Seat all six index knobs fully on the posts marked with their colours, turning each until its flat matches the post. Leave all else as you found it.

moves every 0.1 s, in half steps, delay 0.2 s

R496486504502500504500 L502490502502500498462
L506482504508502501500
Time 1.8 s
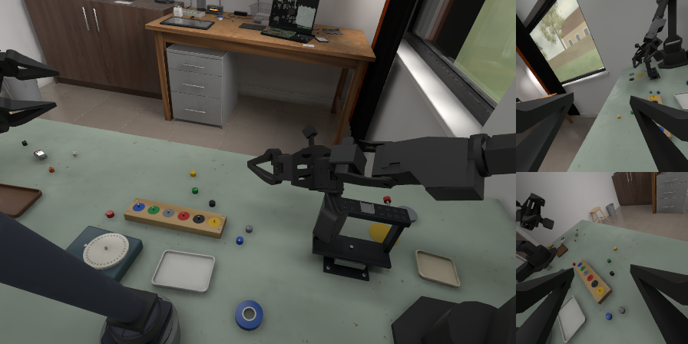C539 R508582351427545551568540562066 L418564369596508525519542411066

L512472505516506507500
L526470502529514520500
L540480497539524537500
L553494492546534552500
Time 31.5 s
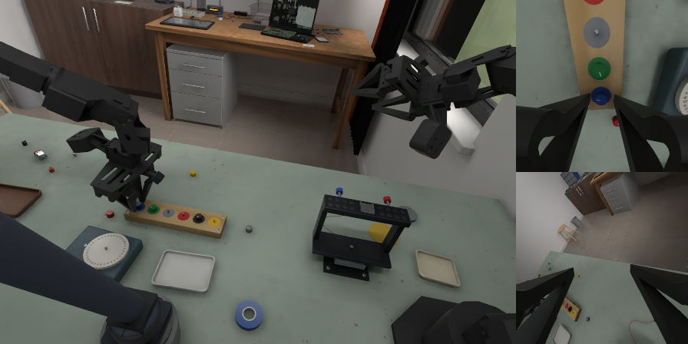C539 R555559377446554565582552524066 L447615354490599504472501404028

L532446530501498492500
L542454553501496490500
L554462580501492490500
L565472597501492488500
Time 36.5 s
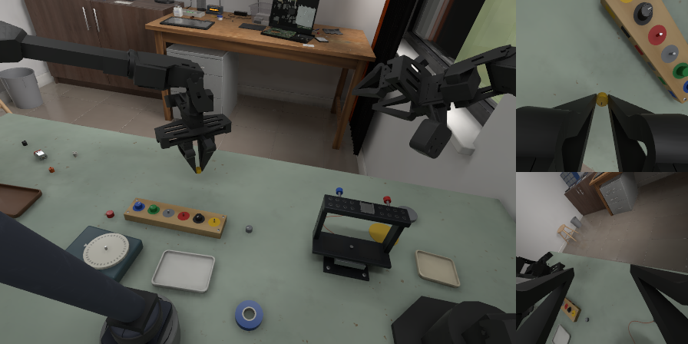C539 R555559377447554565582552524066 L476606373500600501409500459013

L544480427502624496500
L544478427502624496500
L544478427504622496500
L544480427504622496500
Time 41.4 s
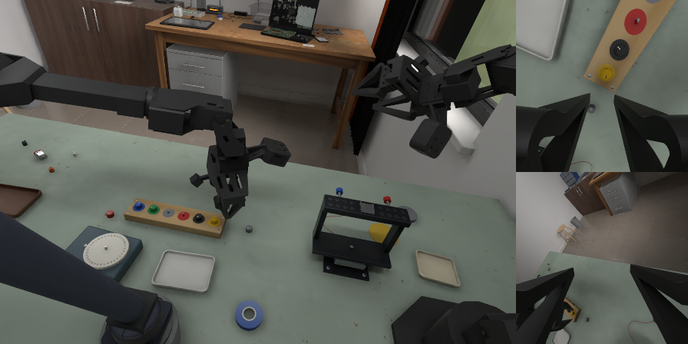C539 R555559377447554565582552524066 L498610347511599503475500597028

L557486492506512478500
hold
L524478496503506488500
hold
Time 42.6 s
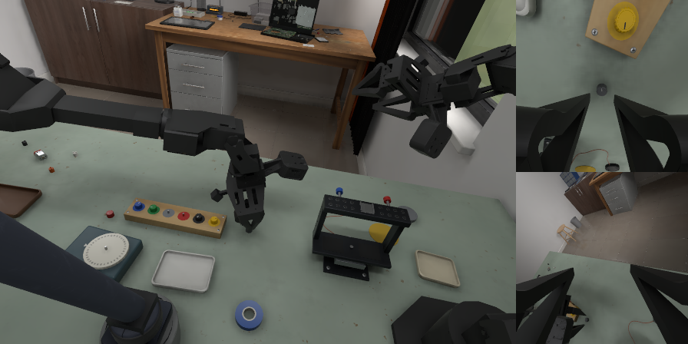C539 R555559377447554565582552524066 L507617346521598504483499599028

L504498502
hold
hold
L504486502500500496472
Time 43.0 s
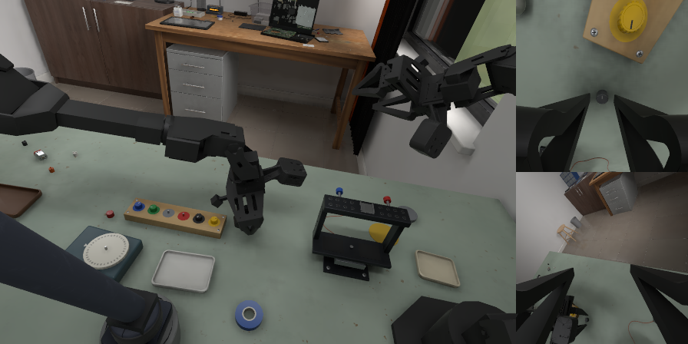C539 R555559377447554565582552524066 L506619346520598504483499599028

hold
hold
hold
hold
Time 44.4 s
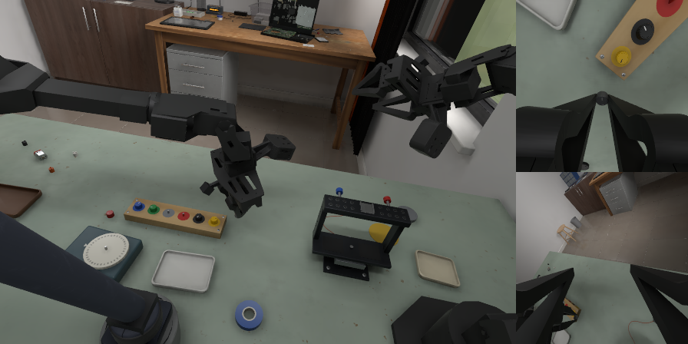C539 R555559377447554565582552524066 L497608347513599508442501581013

L404456525500378496500
L402462523504378496500
L400464523508380497500
L404468521510388495500
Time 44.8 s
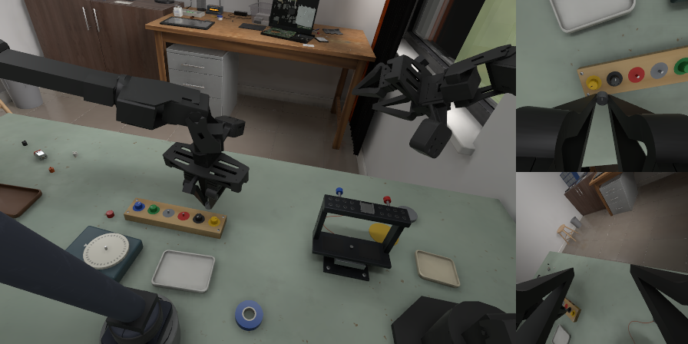C539 R555558377447554565582552524066 L481606350503599513403500524013

L414468520513400493500
L435470517511420493500
L455470515511442493500
L473472510507464492500
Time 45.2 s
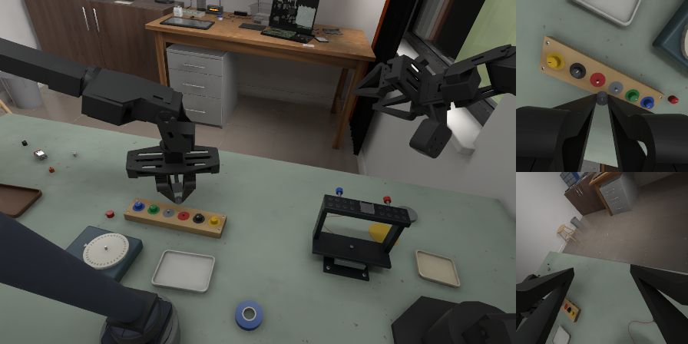C539 R555558377447554565582552524066 L467606352493598518406500465013

L485472509505480492500
hold
hold
hold
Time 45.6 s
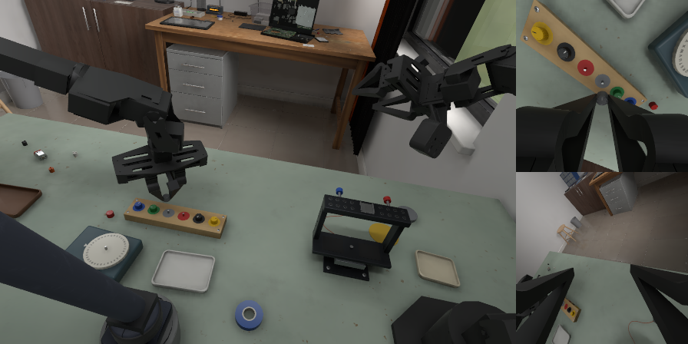C539 R555558377447554565582552524066 L463606352491598519413501452013

hold
L506496500500498494500
L506516496498498496500
L506528494
L504536496
L504526498
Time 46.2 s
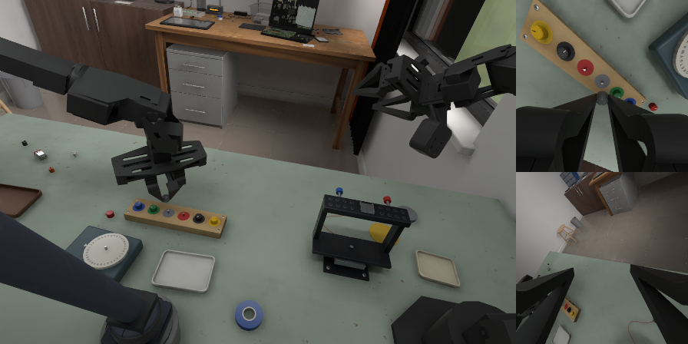C539 R555558377447554565582552524066 L463607352492598519413502451013

L504518498
L502510498
L502508500
hold
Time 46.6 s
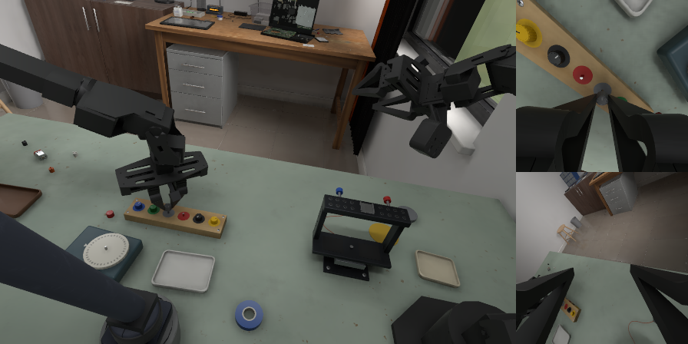C539 R555558377447554565582552524066 L464613352491598518413501451013

hold
L504498498
hold
hold
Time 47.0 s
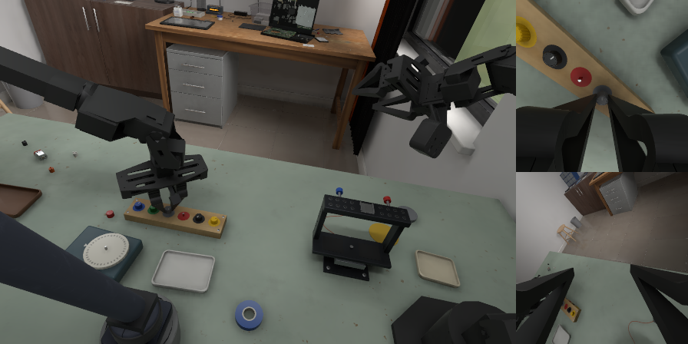C539 R555558377447554565582552524066 L463614352491598518413501451013

L504500500
L504504500
L504508500
L504508502
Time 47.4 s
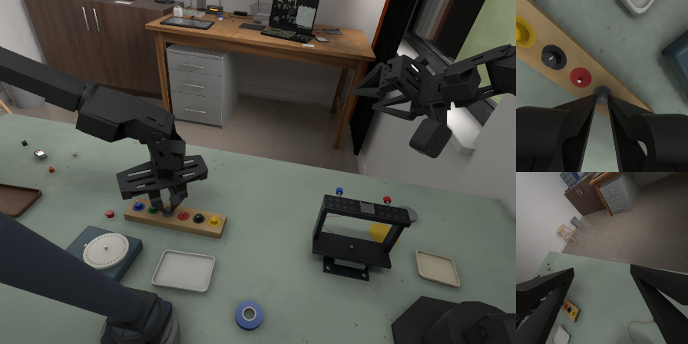C539 R555558377447554565582552524066 L463614352491598518413501451013

hold
hold
L506494500500500496500
L508484501500500494515
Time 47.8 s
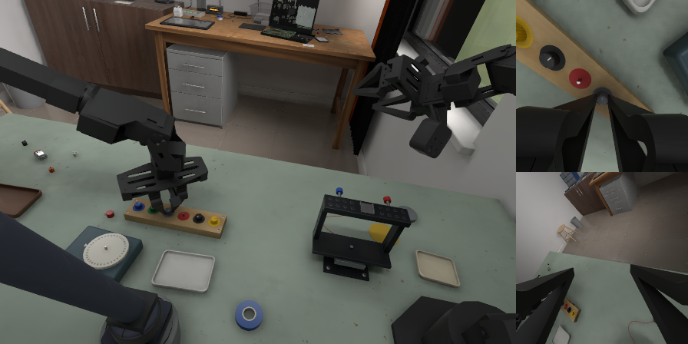C539 R555558377447554565582552524066 L463615352491598518413501451013

L508482499
L508480499
hold
hold
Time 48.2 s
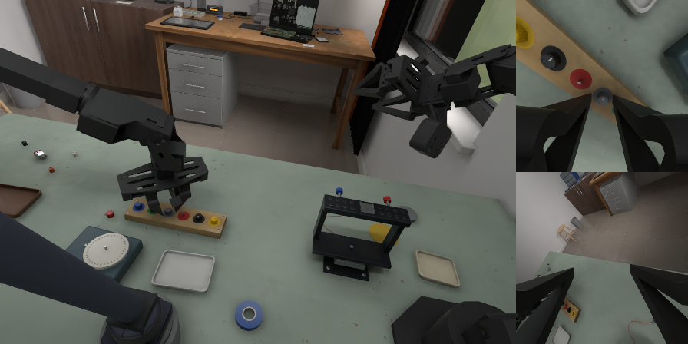C539 R555558377447554565582552524066 L464615352491598518413502451028

hold
L516460499501500492500
L518440501501500488500
L506436502499500488500
L486438505497498486500
L451448506493492485500
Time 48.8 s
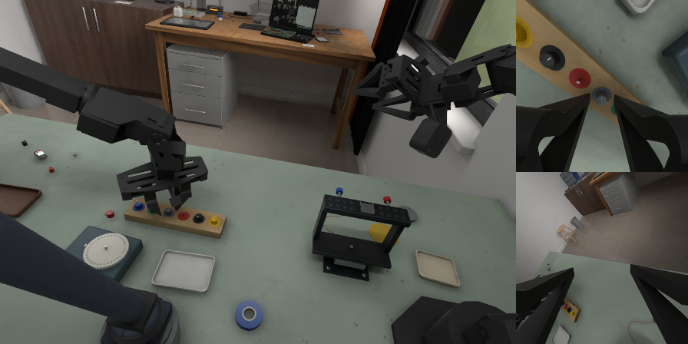C539 R555558377447554565582552524066 L463614352491598518413501451028

L417462508489486485500
L397472508485482483500
L389484508483480483500
L395494506483482485500
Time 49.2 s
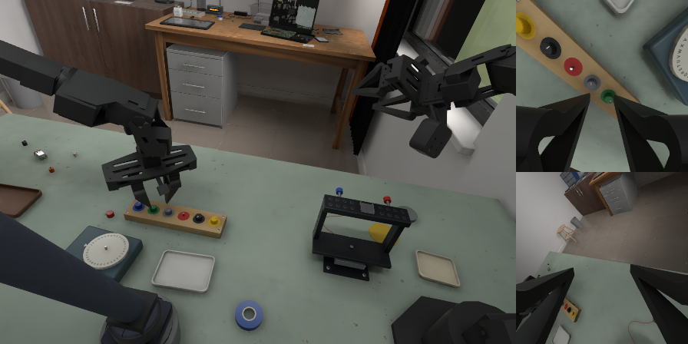C539 R555558377447554565582552524066 L455609352495599514415503447028

L409502505485484487500
L434502503489488487500
L456502501493492489500
L478496500
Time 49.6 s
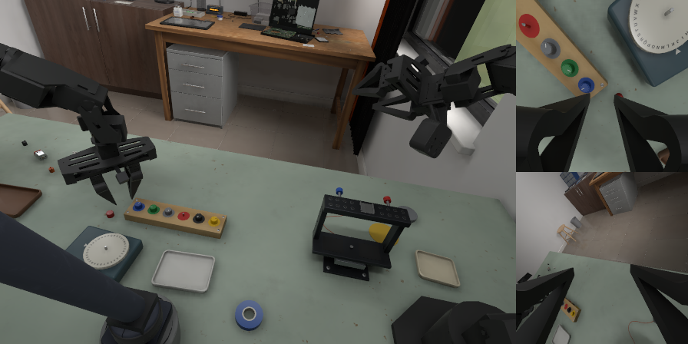C539 R555558377447554565582552524066 L439610352500600504421502439028

hold
hold
L502486504
L502488504
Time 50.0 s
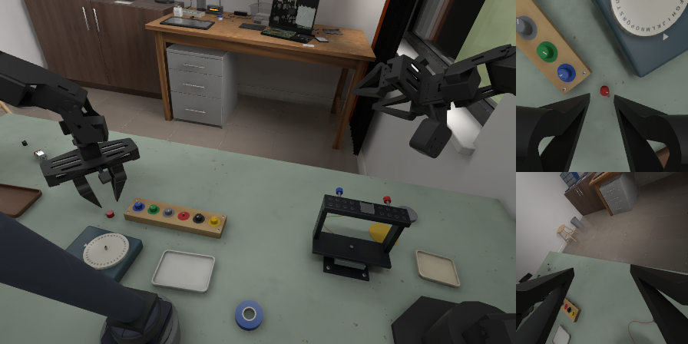C539 R555558377447554565582552524066 L434612352502600502423502437028

L502500502500498496500
L502514500500498498500
L502526500500498500500
L498534500
L498530500
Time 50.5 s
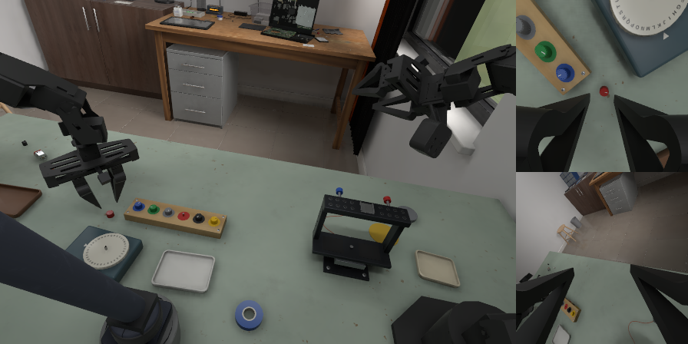C539 R555558377447554565582552524066 L434613352502600502423503437028

L500524500500498500500
L502516500
L502510500
hold
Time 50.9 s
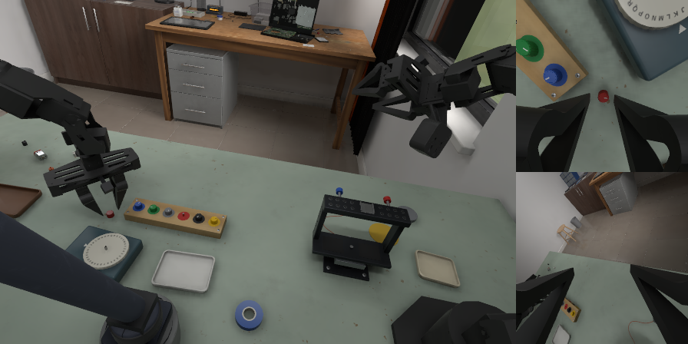C539 R555558377447554565582552524066 L434618352501600501423502436028

hold
hold
L500498500500498498472
hold
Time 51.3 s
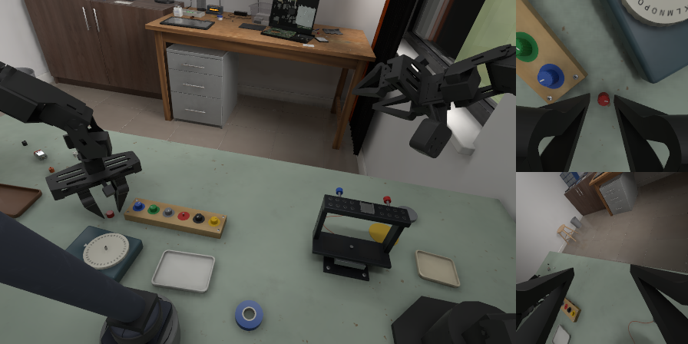C539 R555558377447554565582552524066 L434619352501600501423502436028

hold
L502496500
hold
hold
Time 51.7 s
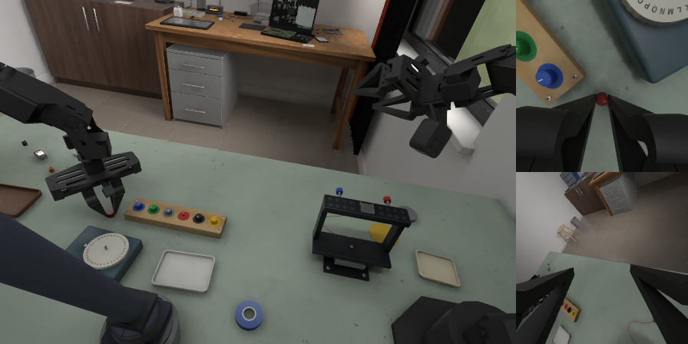C539 R555558377447554565582552524066 L434619352501600501423502436013

L514464503500498494500
L524432506503500490500
L536410505505514488500
L550406504505532488500
L568428499504566494500
L587450494502594498500
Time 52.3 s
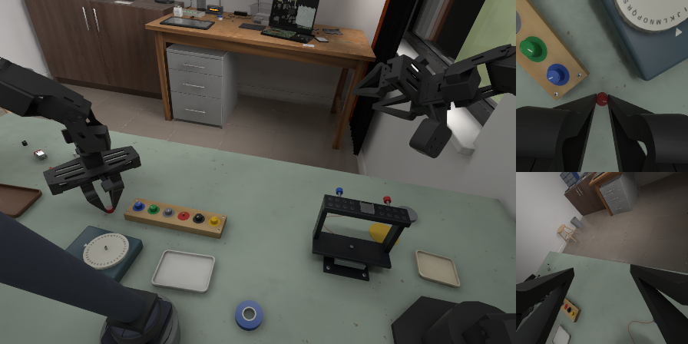C539 R555558377447554565582552524066 L435613352502600502421503438013

L605468492504616500500
L613476490504624500500
L619478489504628500500
L619480489502628500500
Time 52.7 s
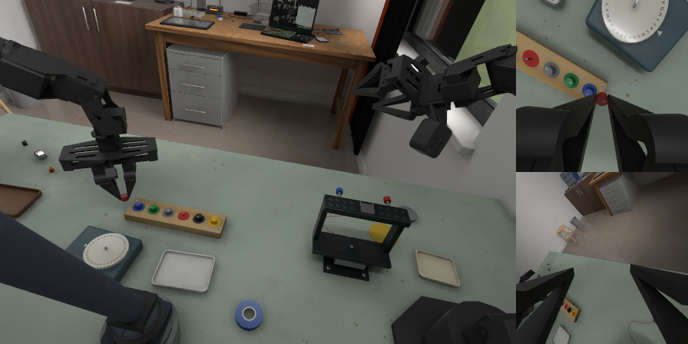C539 R555558377447554565582552524066 L447607352502600502401502487013

L613484488502620498500
L601486489502608498500
L583488490502584496500
L563488493502562496500
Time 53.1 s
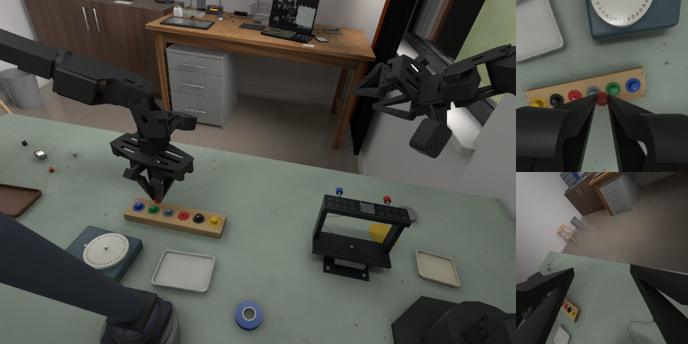C539 R555558377447554565582552524066 L464606351500600501417500556013

L544488495500538496500
L530486498500522496500
hold
hold
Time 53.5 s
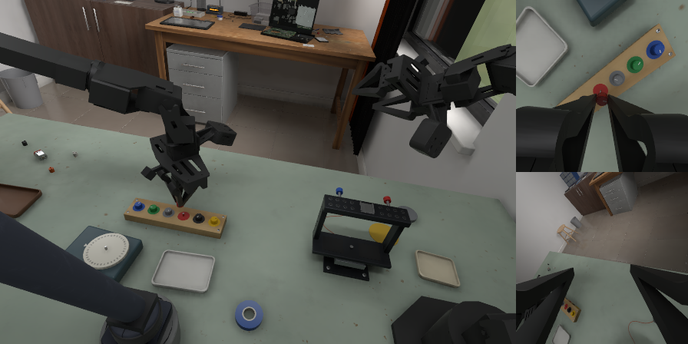C539 R555558377447554565582552524066 L472607350500600501440499580013

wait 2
L506496498500500496500
L502508500
L500518500500498496500
L498522500500498498500
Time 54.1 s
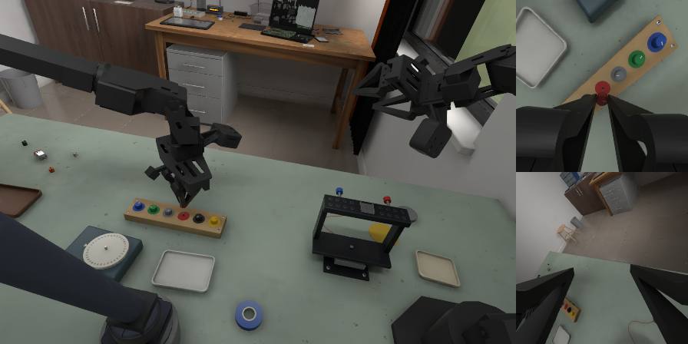C539 R555558377447554565582552524066 L473608350500600501442499581013

L500516500
L502510500
L502508500
L502508500
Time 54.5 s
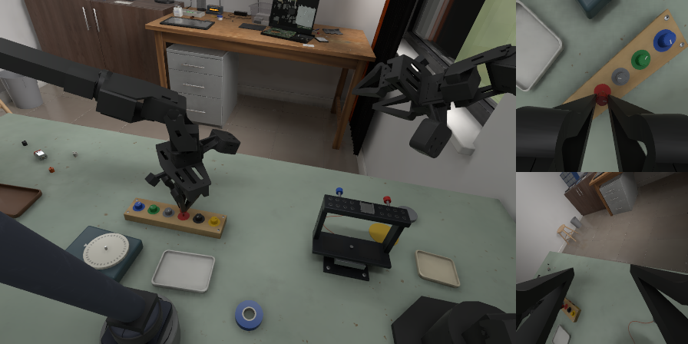C539 R555558377447554565582552524066 L472612350500600501442499581013

hold
hold
hold
hold
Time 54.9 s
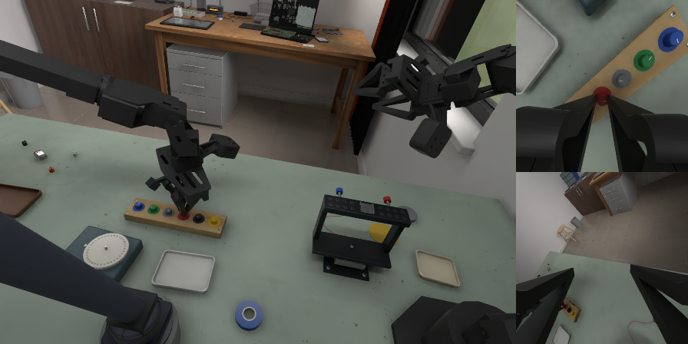C539 R555558377447554565582552524066 L472614350500600501442499581013

L504498500
L504504500500500496500
L504508500
L504508500
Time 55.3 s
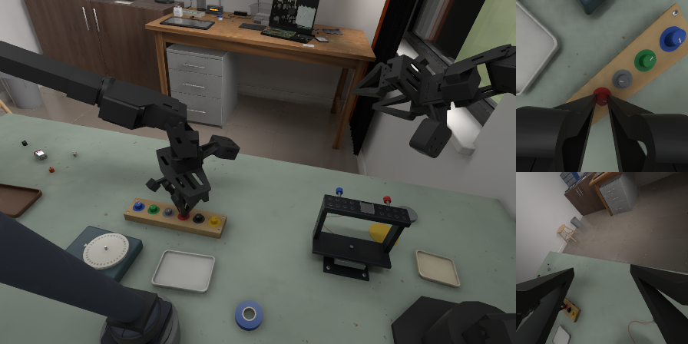C539 R555558377447554565582552524066 L472614350500600501442499581013

hold
L504506500500500498500
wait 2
L506492500500500496500
L508482501500500496515
L508478501
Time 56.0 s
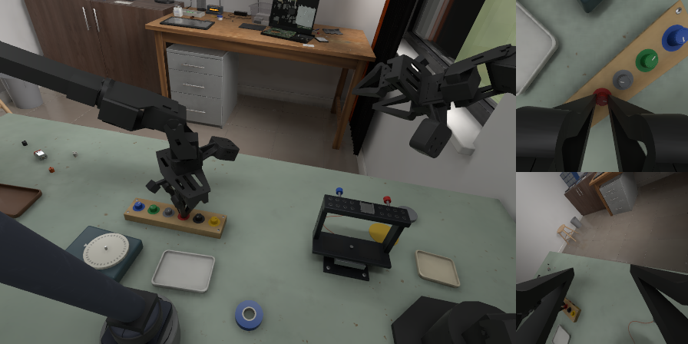C539 R555558377447554565582552524066 L472615350500600501442499581013

hold
L510478501500500494500
hold
hold
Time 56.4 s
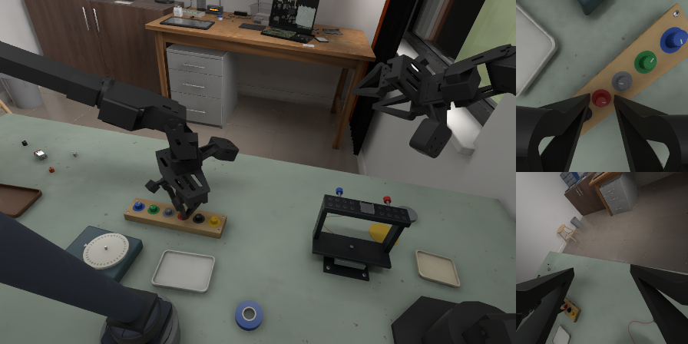C539 R555558377447554565582552524066 L472615350500600501442499581028

L516444501501500490500
L514412503503498488500
L503388514505494486500
L486374531511490481500
L466374560520480469500
L443378588527472458500
